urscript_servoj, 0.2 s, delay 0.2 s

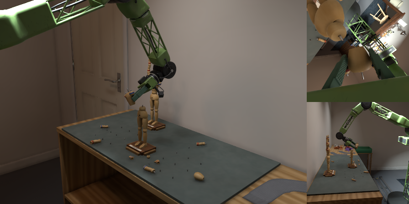R joints -17 65 83 4 89 30, 750 232 1109, -82 -18 -54, -5 -92 39, 59. Torso joints 973. Base. Camera 265 -1009 1487, 42 86 -28, 90 -43 1
servoj([-0.3015, 1.1334, 1.4424, 0.0695, 1.5617, 0.5269])
rq_move(110)
set_torso([0.973])
set_base([0.000, 0.000, 0.0000])

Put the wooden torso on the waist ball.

servoj([-0.2957, 1.2255, 1.2202, 0.0146, 1.8181, 0.0460])
rq_move(133)
